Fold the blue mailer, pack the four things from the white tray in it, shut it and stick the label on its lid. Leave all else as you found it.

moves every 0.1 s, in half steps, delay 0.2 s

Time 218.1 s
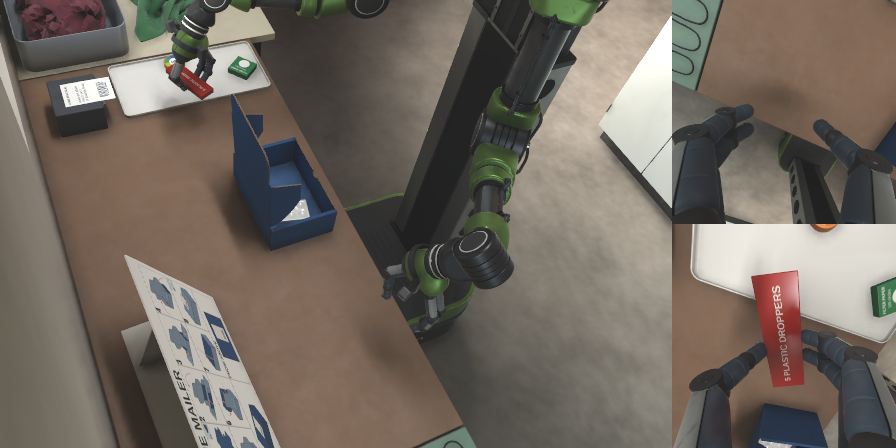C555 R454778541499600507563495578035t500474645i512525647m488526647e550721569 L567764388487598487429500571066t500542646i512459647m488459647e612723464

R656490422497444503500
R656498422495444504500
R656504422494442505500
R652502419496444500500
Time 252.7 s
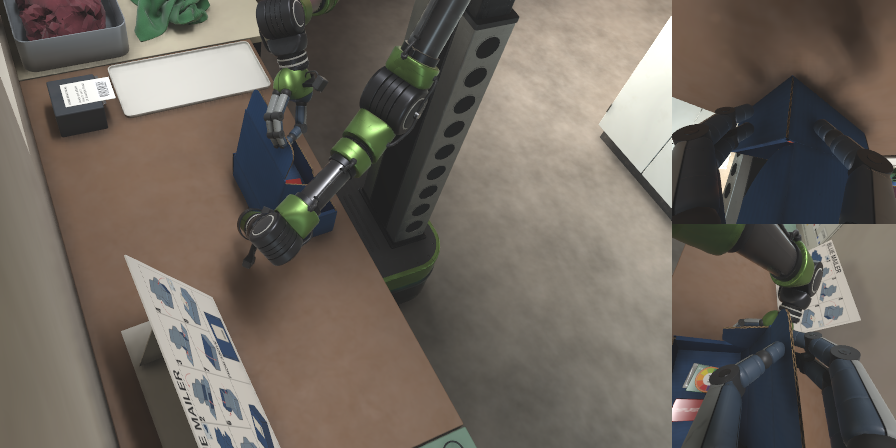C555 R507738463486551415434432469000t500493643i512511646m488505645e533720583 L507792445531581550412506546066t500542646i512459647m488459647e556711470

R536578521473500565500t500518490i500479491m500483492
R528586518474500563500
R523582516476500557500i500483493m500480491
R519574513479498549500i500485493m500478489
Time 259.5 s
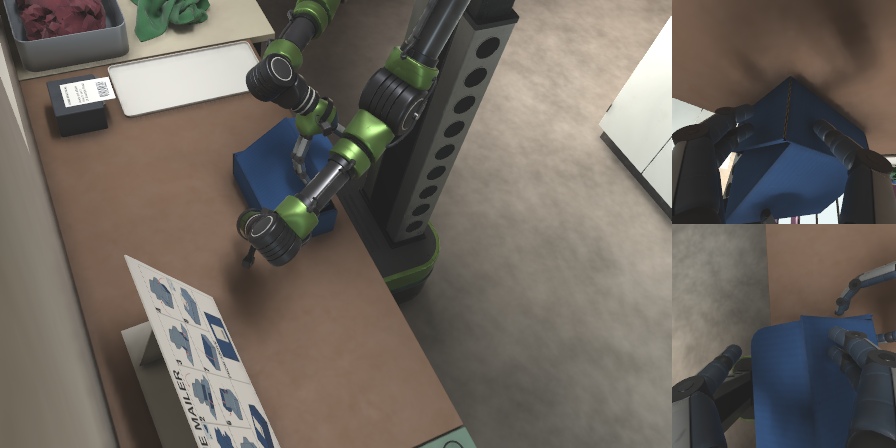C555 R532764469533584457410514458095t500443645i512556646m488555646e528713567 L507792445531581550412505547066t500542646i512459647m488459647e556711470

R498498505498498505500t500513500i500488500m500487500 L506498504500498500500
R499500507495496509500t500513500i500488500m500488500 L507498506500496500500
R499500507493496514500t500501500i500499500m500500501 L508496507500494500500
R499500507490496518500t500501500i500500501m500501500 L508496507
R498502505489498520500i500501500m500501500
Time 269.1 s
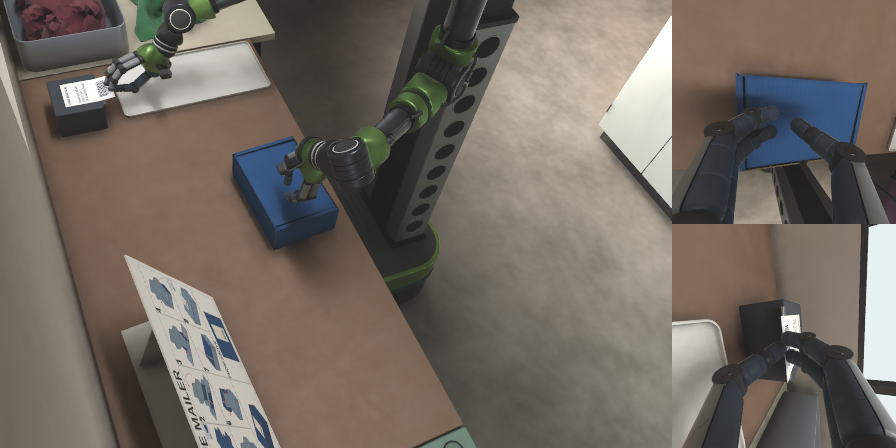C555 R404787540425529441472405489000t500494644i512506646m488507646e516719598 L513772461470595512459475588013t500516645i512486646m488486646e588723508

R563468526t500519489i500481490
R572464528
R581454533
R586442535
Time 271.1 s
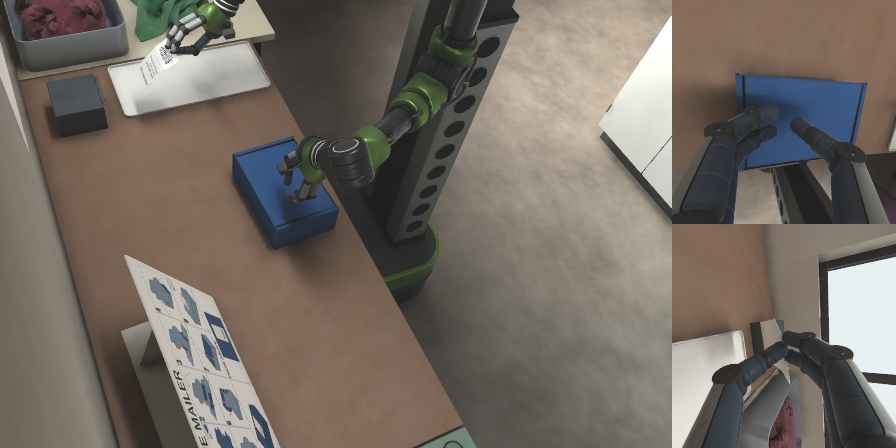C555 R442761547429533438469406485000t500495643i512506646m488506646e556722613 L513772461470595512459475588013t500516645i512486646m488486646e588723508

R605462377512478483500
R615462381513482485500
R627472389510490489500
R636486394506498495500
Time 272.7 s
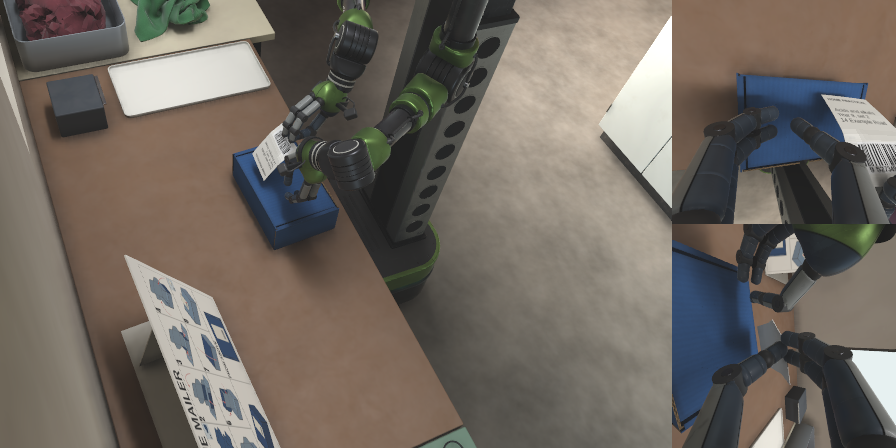C555 R511757484436544437460411479000t500495643i512505646m488506646e542723601 L513772461470595513459475588013t500516645i512486646m488486646e588723508

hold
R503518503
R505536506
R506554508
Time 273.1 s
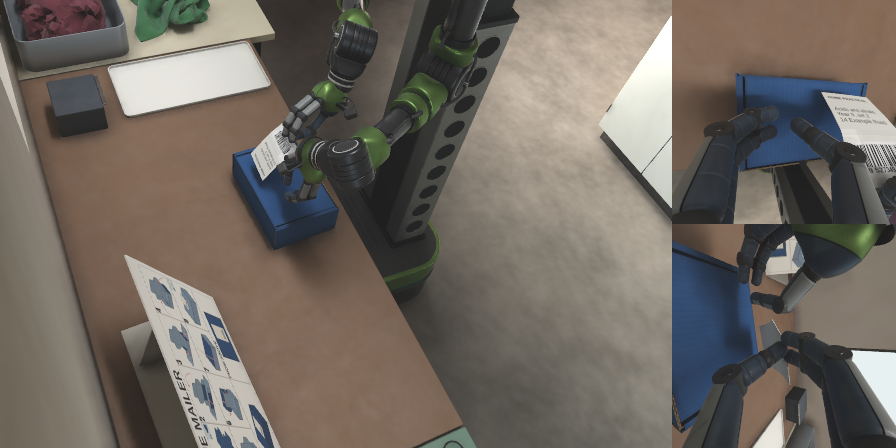C555 R511757484436544437460411479000t500495643i512505646m488506646e542723601 L513772461470595513459475588013t500516645i512486646m488486646e588723508

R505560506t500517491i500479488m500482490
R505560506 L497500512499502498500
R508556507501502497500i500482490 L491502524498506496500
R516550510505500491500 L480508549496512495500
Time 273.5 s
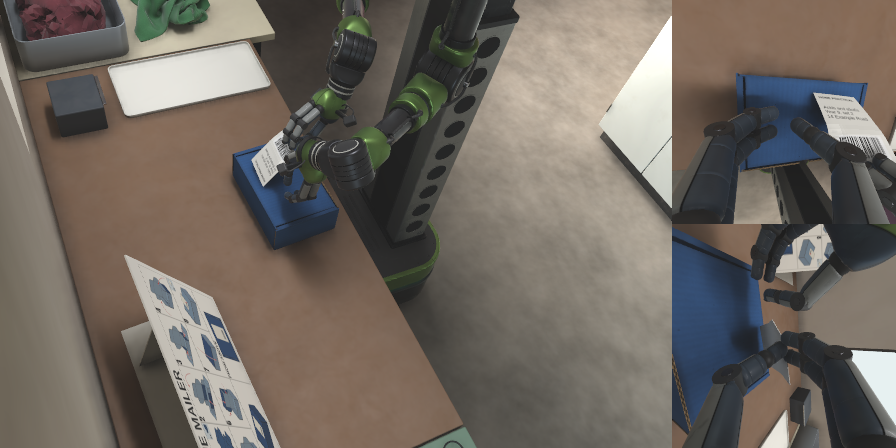C555 R512764485436544437460411479000t500495644i512504645m488505645e543723602 L513772461470595513459475588013t500516645i512486646m488486646e588723508

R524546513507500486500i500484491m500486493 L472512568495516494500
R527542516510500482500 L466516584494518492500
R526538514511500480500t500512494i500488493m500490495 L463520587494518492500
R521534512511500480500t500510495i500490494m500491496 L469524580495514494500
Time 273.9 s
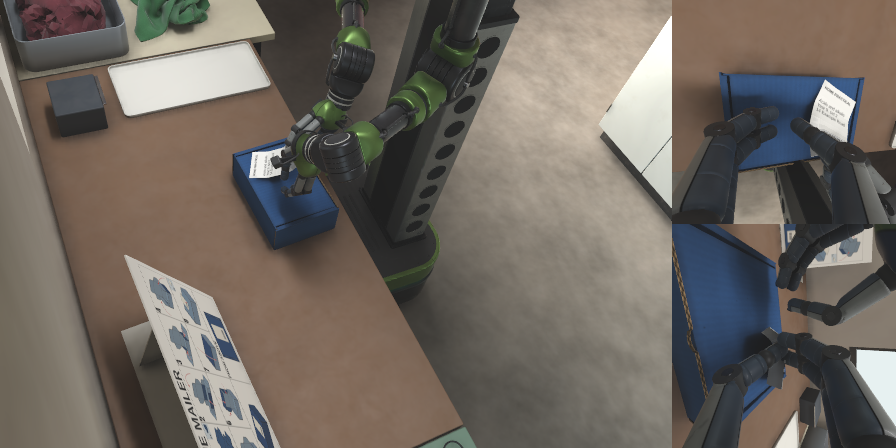C555 R514773486437547438457413477000t500495644i512502644m488503644e543723602 L510773467473596512463478590013t500516645i512486646m488486646e589723509

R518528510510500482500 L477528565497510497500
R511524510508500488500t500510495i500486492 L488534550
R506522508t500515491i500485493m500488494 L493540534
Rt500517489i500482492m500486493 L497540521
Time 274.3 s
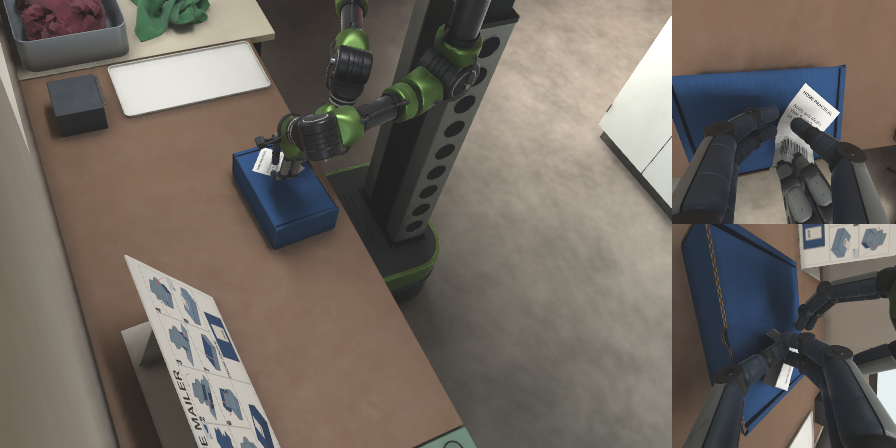C555 R518778487443557441447419473000t500497643i512506645m488503644e542723601 L504778481479597511470483594013t500516645i512486646m488486646e591723509

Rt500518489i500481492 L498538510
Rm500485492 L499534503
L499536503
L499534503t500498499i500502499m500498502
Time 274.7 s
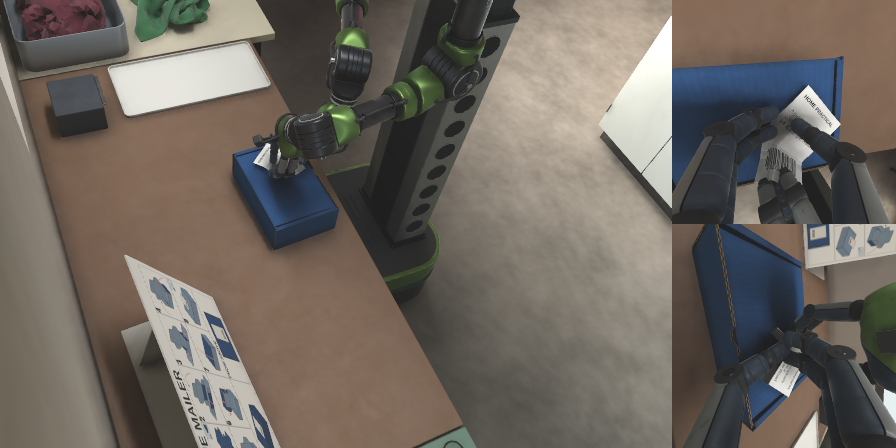C555 R518778488444558441446420473000t500498642i512507645m488504645e542723602 L504782484478597511471483594013t500516645i512486646m488486645e592723509

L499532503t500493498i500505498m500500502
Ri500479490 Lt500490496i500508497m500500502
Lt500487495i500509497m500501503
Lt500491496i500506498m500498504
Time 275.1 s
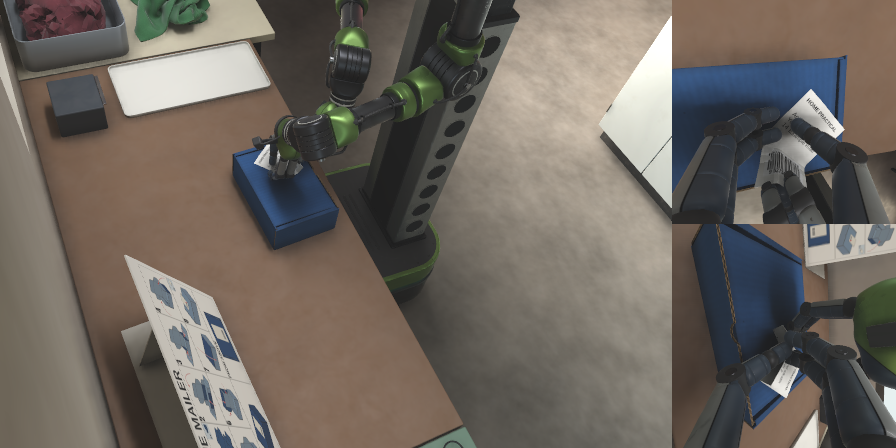C555 R518778489444558441446420474000t500500642i512509646m488505645e542723602 L503784484478597511471483594009t500515644i512487646m488492640e591723509

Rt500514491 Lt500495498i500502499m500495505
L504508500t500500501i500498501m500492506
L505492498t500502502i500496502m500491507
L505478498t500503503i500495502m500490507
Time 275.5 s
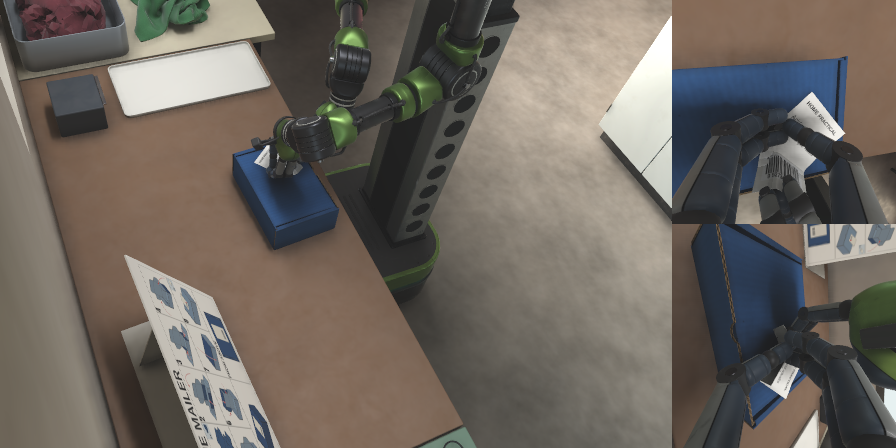C555 R518778489444558441446420473000t500501641i512509646m488505645e542723602 L503785484478597511471483594000t500507641i512495643m488498638e591723509

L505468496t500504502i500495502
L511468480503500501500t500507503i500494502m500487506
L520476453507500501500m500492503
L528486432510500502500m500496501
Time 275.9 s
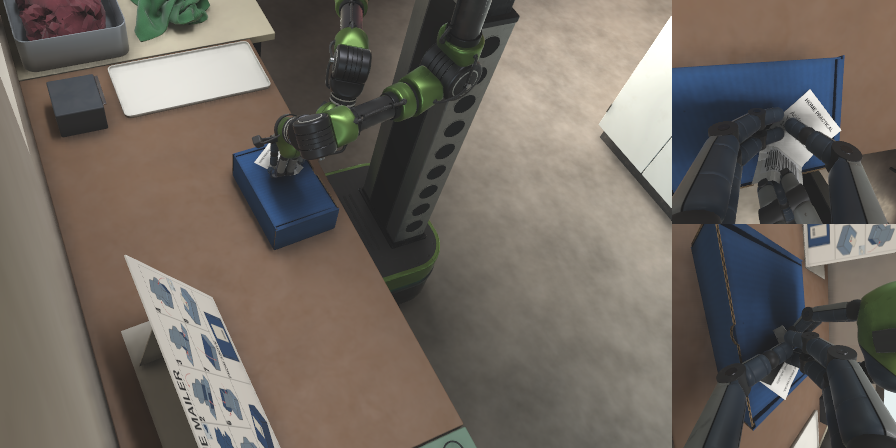C555 R518778488444558441446420473000t500501641i512509646m488505645e542723602 L504782484478597511471483594002t500510644i512490645m488492644e592723509

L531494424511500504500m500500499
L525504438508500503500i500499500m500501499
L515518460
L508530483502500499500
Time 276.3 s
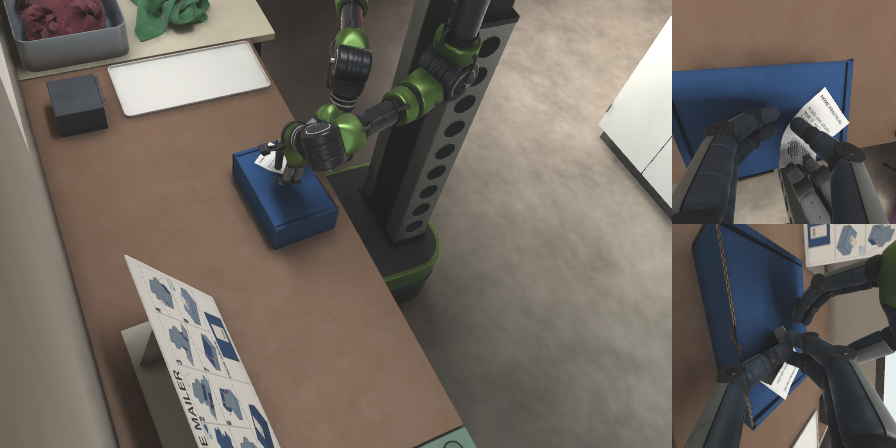C555 R518778488443558441446420473000t500501641i512509646m488505645e542723602 L507779476477596516471478593013t500516646i512486646m488485647e589723508

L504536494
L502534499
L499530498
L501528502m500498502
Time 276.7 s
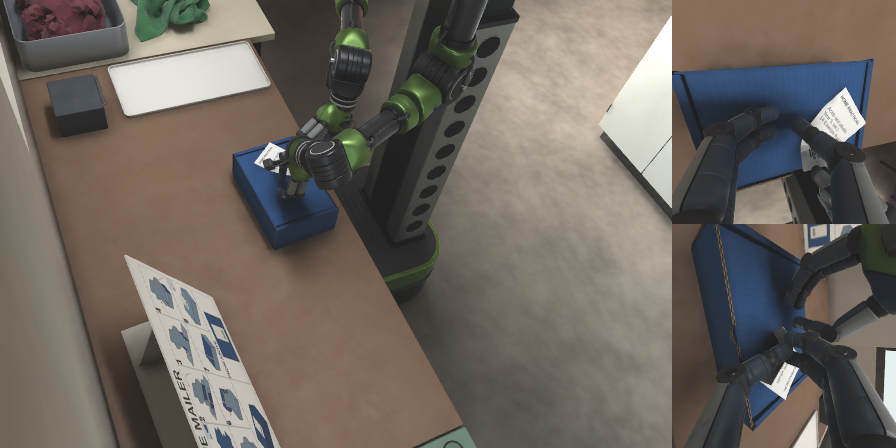C555 R518778488443558441446420473000t500501641i512509646m488505645e542723602 L509783471476596518471476593013t500516646i512486646m488485646e587723506

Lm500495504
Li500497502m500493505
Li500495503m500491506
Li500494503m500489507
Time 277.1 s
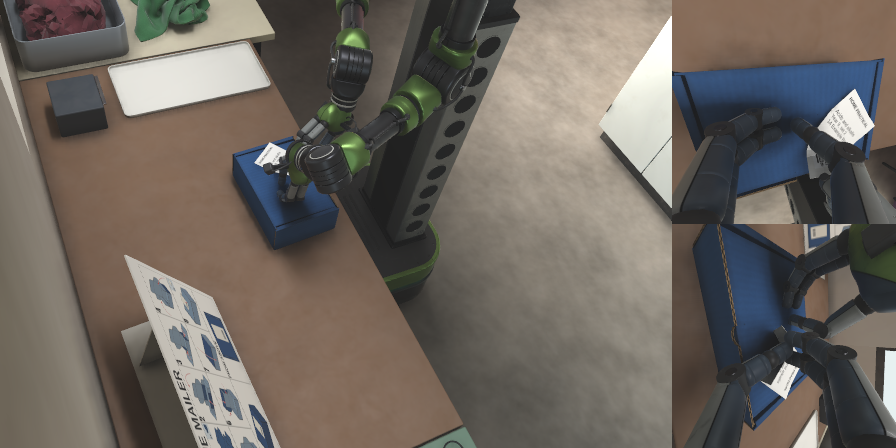C555 R519778488443558441446420473000t500501641i512509646m488506645e542723601 L509784470476596517471477593009t500516646i512489644m488491642e586723506

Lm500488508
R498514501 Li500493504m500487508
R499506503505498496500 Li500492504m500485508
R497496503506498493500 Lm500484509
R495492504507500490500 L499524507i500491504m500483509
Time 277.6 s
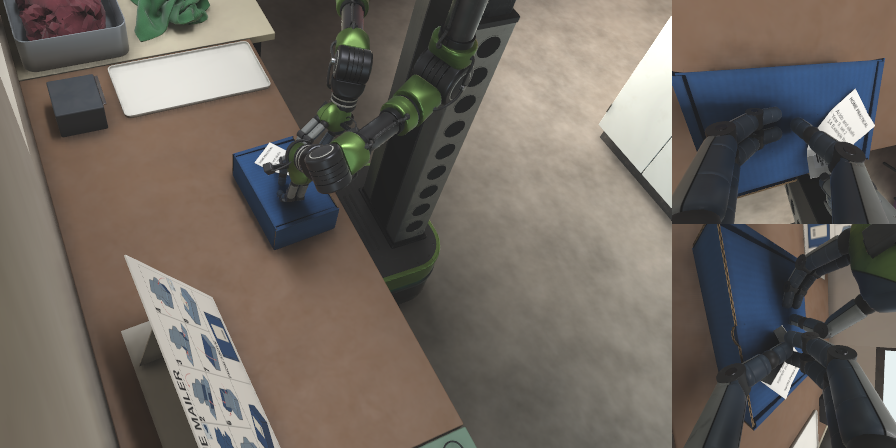C555 R519778488443558441446420473000t500501641i512509646m488505645e542723601 L509784470477596517471477593009t500516646i512489645m488491643e586723506

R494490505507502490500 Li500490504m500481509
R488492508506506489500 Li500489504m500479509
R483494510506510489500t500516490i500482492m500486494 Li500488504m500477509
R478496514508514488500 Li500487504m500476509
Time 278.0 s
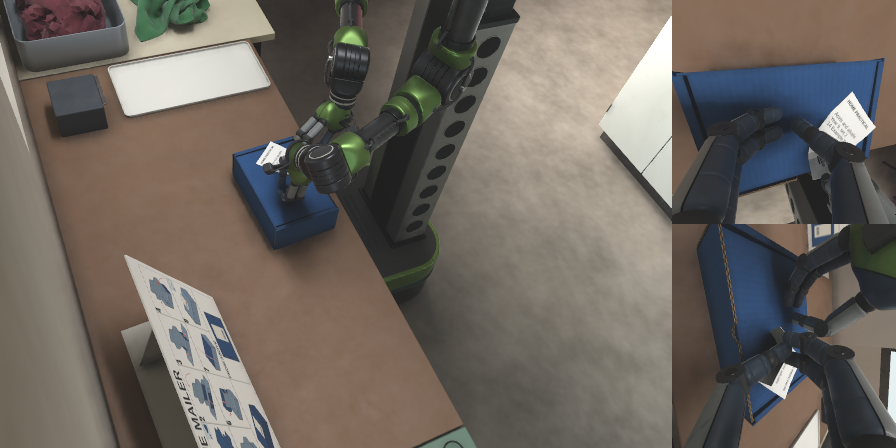C555 R518777489446562443443423471000t500500642i512506646m488504644e542723601 L510784470477596517471476593008t500516646i512489646m488492644e586723505

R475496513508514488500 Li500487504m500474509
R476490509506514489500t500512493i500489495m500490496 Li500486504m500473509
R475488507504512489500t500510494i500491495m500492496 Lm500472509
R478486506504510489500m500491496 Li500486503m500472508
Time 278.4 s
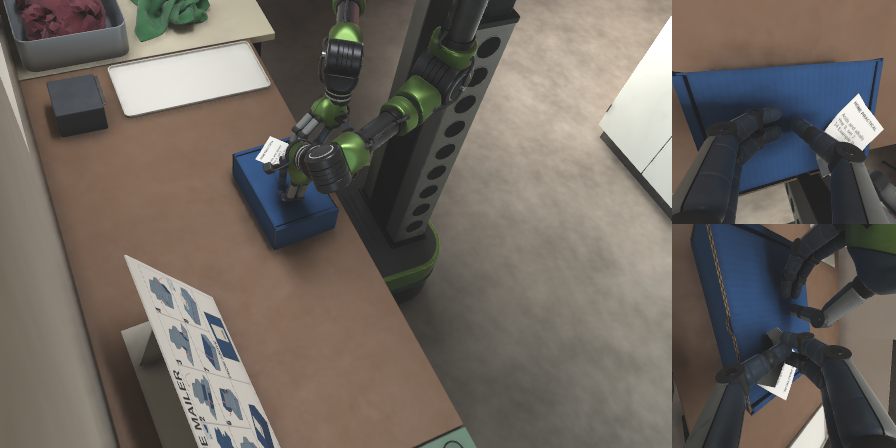C555 R516777491446567448437428472000t500499642i512504646m488503645e542723600 L509784470477596517471476593009t500516646i512488646m488491644e586723505

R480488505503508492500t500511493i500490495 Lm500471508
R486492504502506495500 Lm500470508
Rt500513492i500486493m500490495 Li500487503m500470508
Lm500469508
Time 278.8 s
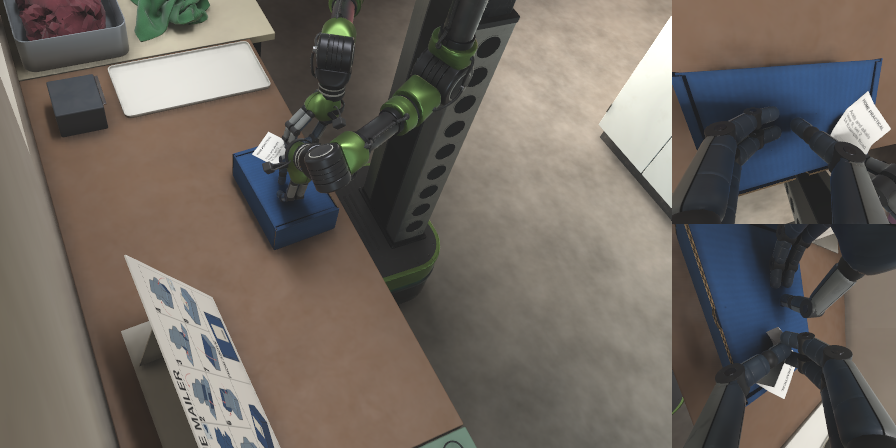C555 R513775492447571453431432475000t500499642i512505646m488503645e541723599 L509784470477596517471476593011t500516646i512486646m488490645e586723506

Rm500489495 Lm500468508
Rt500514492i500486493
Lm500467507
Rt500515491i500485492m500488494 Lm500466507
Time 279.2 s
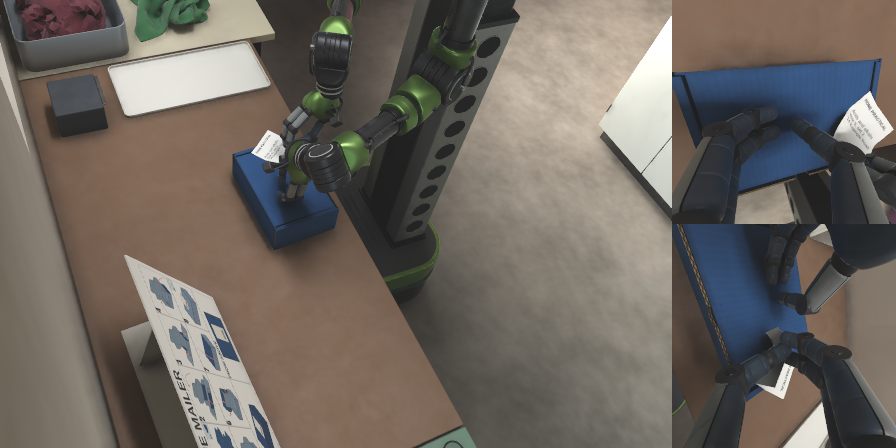C555 R512774493447571454430433476000t500499642i512504646m488503645e541723599 L509784470477596517471477593012t500516646i512485646m488490645e586723506

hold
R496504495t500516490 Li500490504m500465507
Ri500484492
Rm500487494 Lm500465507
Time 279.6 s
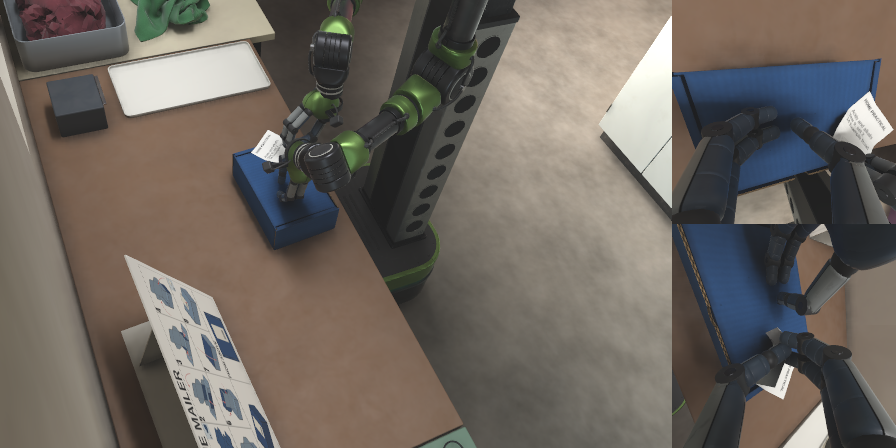C555 R512774493447571454430433476000t500499642i512504646m488503645e541723599 L509783471477596517471477593012t500516646i512484646m488489645e586723506

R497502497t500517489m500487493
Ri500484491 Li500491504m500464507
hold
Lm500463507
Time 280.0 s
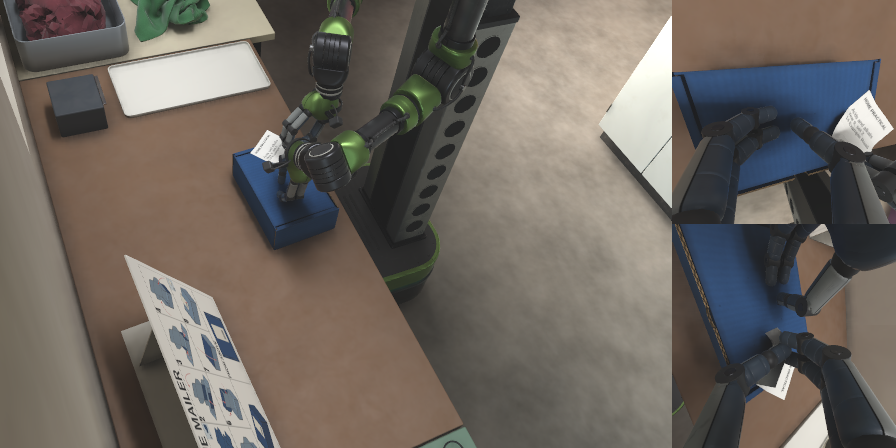C555 R511774492447571454430433476000t500499642i512504646m488503645e541723598 L509783471477596517471477593012t500516646i512484647m488489645e587723506

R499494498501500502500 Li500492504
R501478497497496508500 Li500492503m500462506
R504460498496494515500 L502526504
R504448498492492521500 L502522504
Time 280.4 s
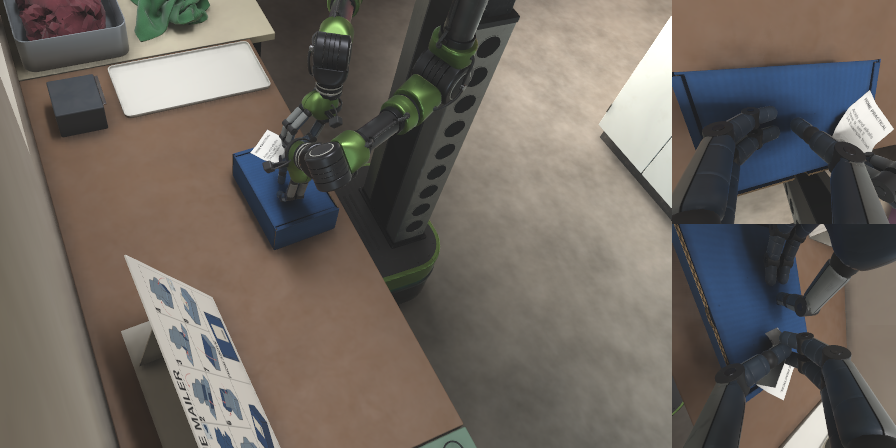C555 R511774492447571454430432476000t500499642i512504646m488503645e541723598 L509783471476596517471477593012t500516646i512484647m488489645e587723506

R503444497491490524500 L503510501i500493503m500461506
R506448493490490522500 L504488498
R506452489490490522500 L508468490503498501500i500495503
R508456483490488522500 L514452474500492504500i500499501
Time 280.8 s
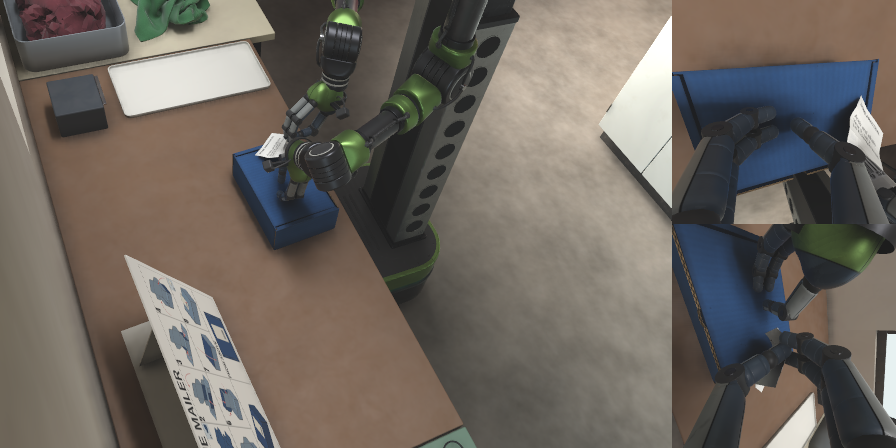C555 R512766492442563448440424475000t500499642i512504646m488503645e542723601 L509783471476596517471476593015t500516646i512482648m488486646e587723506

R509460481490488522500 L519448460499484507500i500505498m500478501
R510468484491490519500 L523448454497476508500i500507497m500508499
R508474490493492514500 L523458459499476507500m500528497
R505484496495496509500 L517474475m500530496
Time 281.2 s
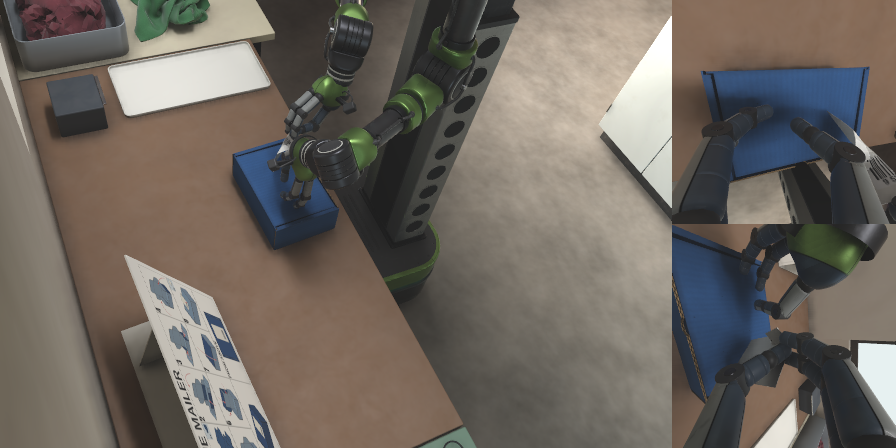C555 R513758488438552441452416476000t500499642i512504646m488503645e542723603 L511775465473595515465475590030t500516646i512482648m488454651e588723507

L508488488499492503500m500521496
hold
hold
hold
